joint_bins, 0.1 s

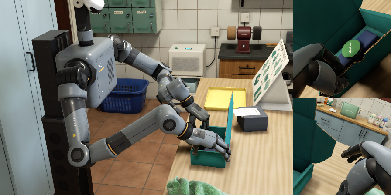R joints 10 33 -2 115 37 -69 28, 605 -272 961, 18 34 -92, 98 -6 17, 96, tips 17 -13 122, 29 106 123, 6 107 125, -18 107 121. L joints 45 34 -64 112 23 -82 69, 529 -17 892, -3 0 -100, -98 19 3, 0, tips 17 -39 123, 24 -53 124, 6 -52 124, -13 -49 121. Torso joints 657. Base. Camera 703 -1454 1688, -25 89 -39, 97 24 -5

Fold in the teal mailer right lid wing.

126 126 125 133 124 127 131 255 128 128 128 128 128 128 128 128 128 128 128 128 128 128 128 128 128 127 128 0 128 128 128 128 128 128 128 128 128 128 128 128 128 128 128 128
